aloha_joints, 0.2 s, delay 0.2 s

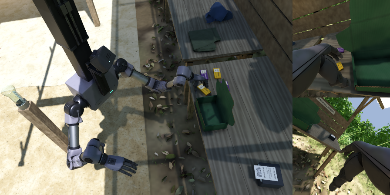R joints 25 40 135 51 -82 14, 520 -287 175, 39 18 -91, 82 38 42, 96, tips 15 -12 123, 26 105 124, 5 106 125, -16 106 122, -40 102 103. L joints 42 21 101 -6 -106 58, 589 454 134, 33 -12 -94, -43 -90 -4, 72, tips 15 -3 124, 24 -90 126, 5 -91 126, -15 -91 121, -37 -91 108. Torso joints 261. Base. Camera 935 -438 1346, -42 41 -81, 79 60 -11
[0.727, 0.366, 1.764, -0.110, -1.858, 1.019, 0.75, 0.015, -0.003, 0.124, 0.024, -0.090, 0.126, 0.005, -0.091, 0.126, -0.015, -0.091, 0.121, -0.037, -0.091, 0.108, 0.433, 0.705, 2.348, 0.898, -1.429, 0.241, 1.00, 0.015, -0.012, 0.123, 0.026, 0.105, 0.124, 0.005, 0.106, 0.125, -0.016, 0.106, 0.122, -0.040, 0.102, 0.103, 0.261, 0.000, 0.000, 0.000]

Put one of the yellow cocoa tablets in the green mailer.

[0.724, 0.358, 1.770, -0.115, -1.864, 1.020, 0.76, 0.015, -0.003, 0.124, 0.025, -0.090, 0.126, 0.005, -0.090, 0.126, -0.015, -0.091, 0.121, -0.038, -0.091, 0.108, 0.425, 0.735, 2.347, 0.913, -1.409, 0.248, 1.00, 0.015, -0.012, 0.123, 0.026, 0.105, 0.124, 0.005, 0.106, 0.125, -0.016, 0.106, 0.122, -0.040, 0.102, 0.103, 0.261, 0.018, 0.048, 0.100]
